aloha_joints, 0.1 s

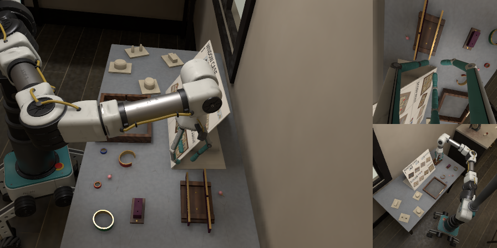R joints 115 86 -100 80 -90 101 28, 457 -593 950, -1 1 -100, -83 56 1, 38, tips 0 -25 200, 22 13 200, -22 13 200. Torso joints 280. Base. Camera 124 -1174 1707, 36 64 -68, 92 -38 12
[2.011, 1.502, -1.737, 1.396, -1.579, 1.755, 0.487, 0.21, 0.000, -0.025, 0.200, 0.022, 0.013, 0.200, -0.022, 0.013, 0.200, 0.280, 0.000, 0.000, 0.000]

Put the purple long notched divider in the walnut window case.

[1.972, 1.446, -1.766, 1.150, -1.593, 1.677, 0.160, 0.22, 0.000, -0.025, 0.200, 0.022, 0.013, 0.200, -0.022, 0.013, 0.200, 0.282, 0.000, 0.000, 0.000]
